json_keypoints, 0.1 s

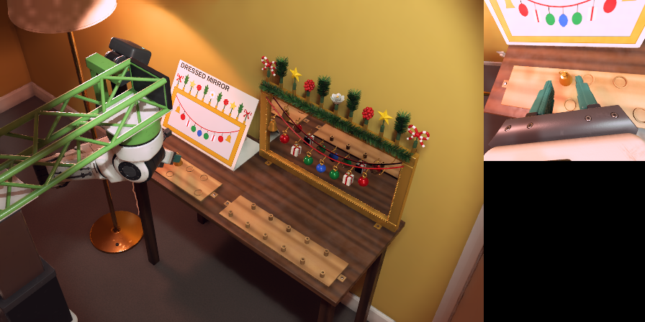R 691 299 76, 68 19 -71, 27 -96 0, 43. Base. Camera -329 -943 1545, 55 48 -69, 66 -75 0
{"arm": {"points": [608.6, 276.3, 161.1, 682.2, 329.3, 76.4, 699.0, 268.6, 76.5]}, "base": [0.0, 0.0, 0.000]}

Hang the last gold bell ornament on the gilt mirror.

{"arm": {"points": [612.2, 277.7, 157.7, 685.9, 330.4, 73.0, 702.5, 269.7, 73.0]}}
